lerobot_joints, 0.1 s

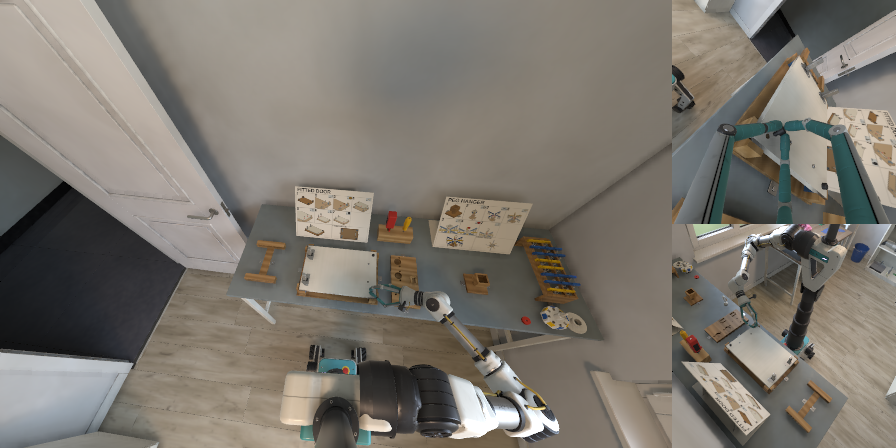R joints -17 61 -8 127 101 -43 1, 399 -148 939, 27 84 -48, 90 -4 43, 8, tips 0 -10 199, 6 4 197, -12 9 199. Torso joints 469. Base. Camera 47 -7 1983, 57 4 -82, 6 -100 -1
{"j1.pos": -17.0, "j2.pos": 61.0, "j3.pos": -8.1, "j4.pos": 127.3, "j5.pos": 101.1, "j6.pos": -43.4, "j7.pos": 0.6, "grip.pos": 5, "thumb_x.pos": 0.0, "thumb_y.pos": -9.6, "thumb_z.pos": 199.5, "index_x.pos": 6.3, "index_y.pos": 3.7, "index_z.pos": 197.3, "middle_x.pos": -11.8, "middle_y.pos": 8.8, "middle_z.pos": 199.4, "t1.pos": 468.7, "forward.pos": 0.0, "left.pos": 0.0, "turn_left.pos": 0.0}

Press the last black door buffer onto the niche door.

{"j1.pos": -16.9, "j2.pos": 61.2, "j3.pos": -8.5, "j4.pos": 127.6, "j5.pos": 100.1, "j6.pos": -43.0, "j7.pos": 1.4, "grip.pos": 0, "thumb_x.pos": 0.0, "thumb_y.pos": -5.3, "thumb_z.pos": 198.1, "index_x.pos": 6.1, "index_y.pos": 3.5, "index_z.pos": 197.2, "middle_x.pos": -6.7, "middle_y.pos": 2.2, "middle_z.pos": 196.8, "t1.pos": 468.7, "forward.pos": 0.1, "left.pos": 0.0, "turn_left.pos": 0.0}
